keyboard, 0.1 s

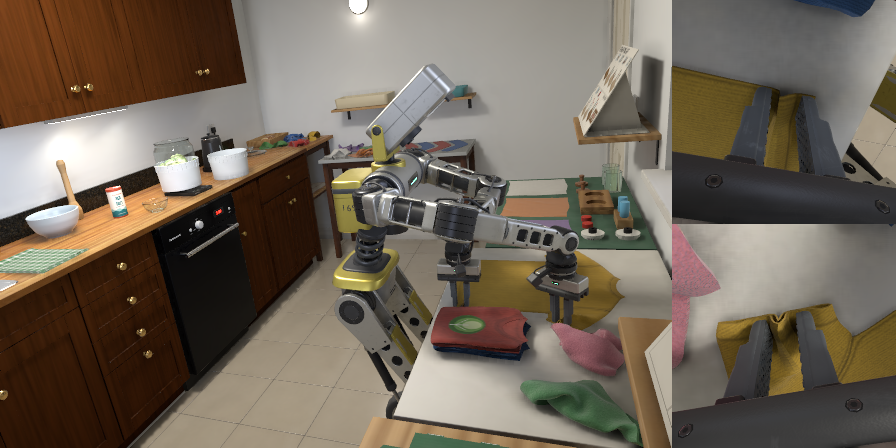R 469 687 1119, 1 100 0, -60 1 80, 20. L 255 687 1269, -1 100 0, -93 -1 38, 21. Base. Camera 1501, -4 31 95, 99 14 0

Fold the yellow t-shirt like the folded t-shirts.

R> a1 x5 L> d1 r1 x5
